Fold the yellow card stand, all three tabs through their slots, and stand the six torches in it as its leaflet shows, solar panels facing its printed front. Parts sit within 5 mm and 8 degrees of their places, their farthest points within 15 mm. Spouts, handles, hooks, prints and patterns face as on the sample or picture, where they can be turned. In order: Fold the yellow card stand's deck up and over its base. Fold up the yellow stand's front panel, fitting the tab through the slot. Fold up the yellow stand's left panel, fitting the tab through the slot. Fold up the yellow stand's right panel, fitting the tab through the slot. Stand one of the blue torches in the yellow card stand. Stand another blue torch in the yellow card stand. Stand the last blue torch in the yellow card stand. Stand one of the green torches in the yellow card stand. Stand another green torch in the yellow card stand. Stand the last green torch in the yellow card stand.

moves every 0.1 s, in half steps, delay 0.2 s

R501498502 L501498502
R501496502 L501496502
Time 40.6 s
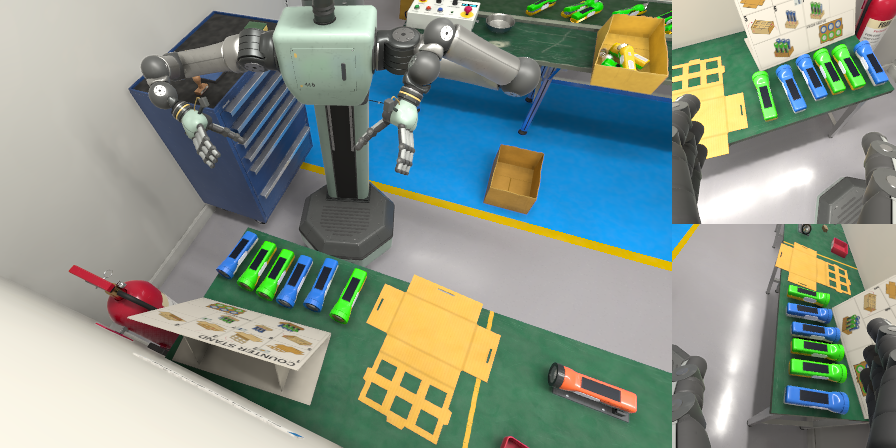C558 R404687438573551454472462412126t500425645i523574647m500574647r477574647e339681539 L516672408453566441428510569126t500576645i523426647m500426647r477426647e613658460

R501488502e500488500 L501488502e500490500
R501476502e500476500 L501476502e500478500
R501466502e500464500 L501466502e500468500
R501458502e499458498 L501458502e499460498
R501450502e499454496 L501450502e497456495
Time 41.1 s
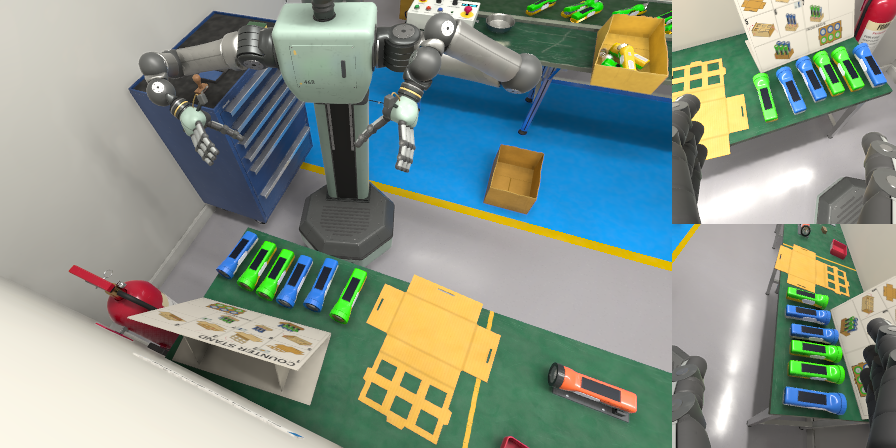C558 R404684438573551454472462412126t500425645i523574647m500574647r477574647e339679539 L516669408453566441428510569126t500576645i523426647m500426647r477426647e613656460

R501448502e499454498 L501448502e497456495
R499452502e499454498 L499452502e499456498
R501458502e499458498 L501458502e499460498
R501460502e500460500 L501462502e500462500
R501458502e500458500 L501460502e500460500
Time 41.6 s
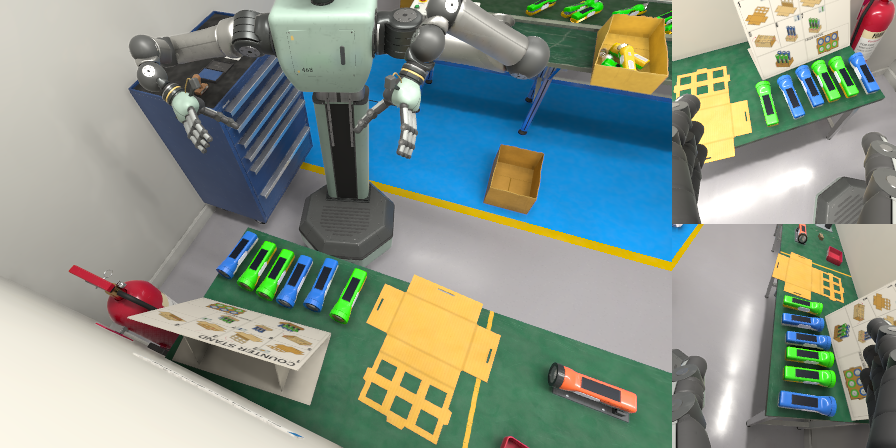C558 R404671438573551455472462412126t500425645i523574647m500574647r477574647e338667539 L516656408453566441428510569126t500576645i523426647m500426647r477426647e612644460

R501458502e500456500 L501458502e500458500
R501456502e500456500 L501454502e499458498
R501454502e500454500 L501454502e499458498
R501454502e499454498 L501454502e499456498
R501454502e499456498 L501456502e500456500
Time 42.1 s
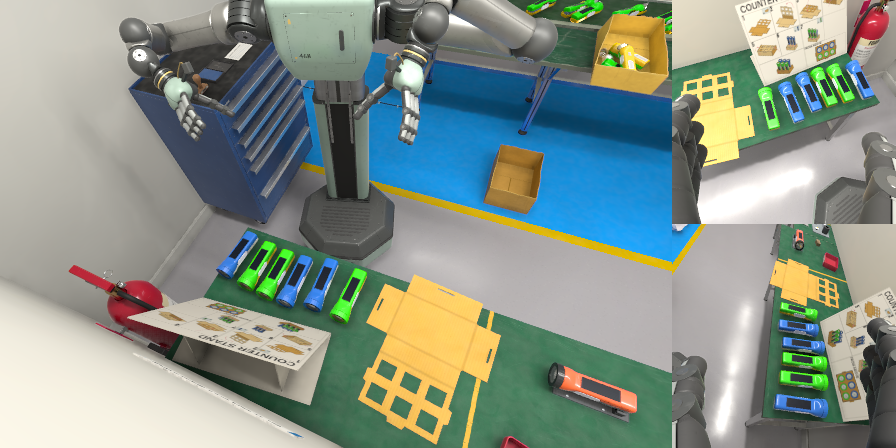C558 R404661438573551454472462412126t500425645i523574647m500574647r477574647e339656539 L516646408453566441428510569126t500576645i523426647m500426647r477426647e612633460

R499458502e498458499 L501458502e500460500
R499466502e500464500 L501464502e500466500
R501464502e500464500 L501464502e499466498
R501458502e500460500 L499460502e499462498
R501460502e500460500 L501462502e500462500
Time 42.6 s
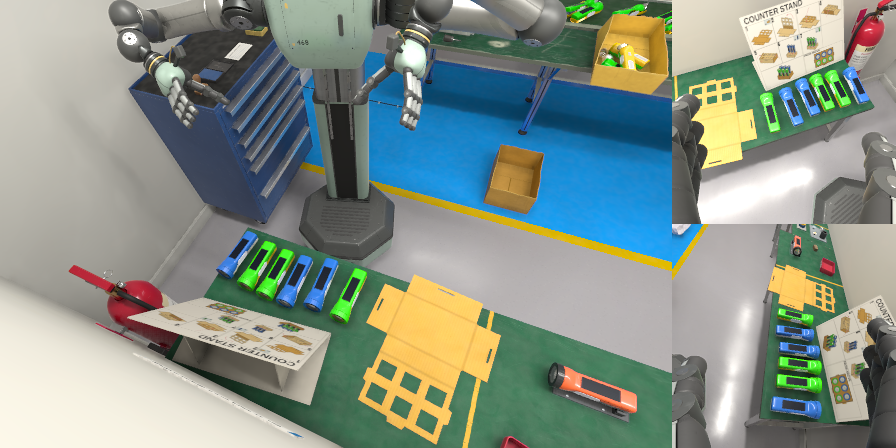C558 R403649438573551455472462412126t500425645i523574647m500574647r477574647e338645539 L516634408453566441428510569126t500576645i523426647m500426647r477426647e612622460

R501460502e500458500 L501460504e500462500
R501462502e500460500 L501462504e500462500
R501470502e501462502 L501470502e503466503
R501482502e501474502 L501482502e503478505
hold
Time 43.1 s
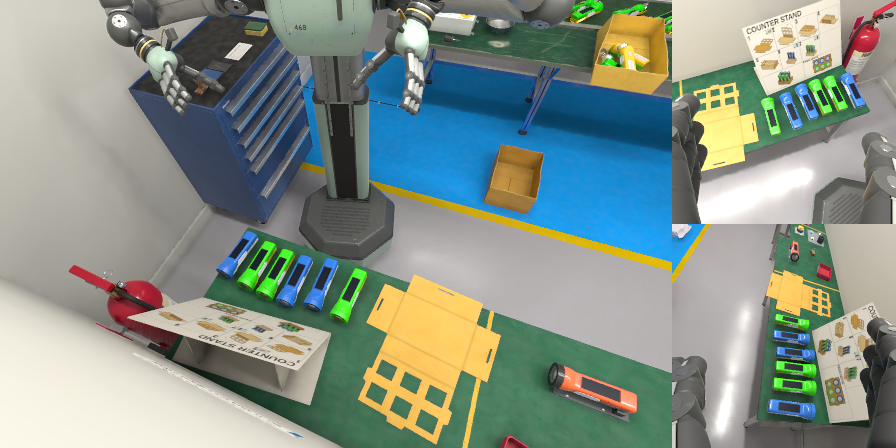C558 R404638438573551454472462412126t500425645i523574647m500574647r477574647e338634539 L516623408453566441428510569126t500576645i523426647m500426647r477426647e612611460

hold
hold
hold
hold
hold
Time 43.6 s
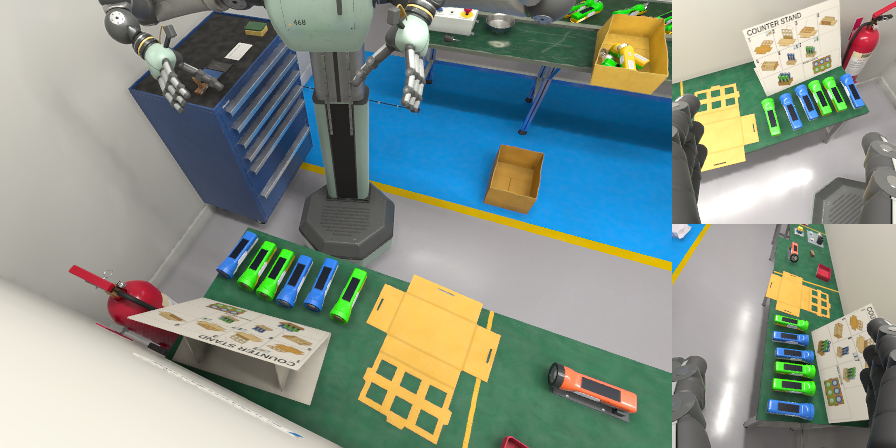C558 R404637438573551454472462412126t500425645i523574647m500574647r477574647e339631539 L516622408453566441428510569126t500576645i523426647m500426647r477426647e613608460

B502504499
B505510496
B509517494
B512523492
B515529490
B518536487
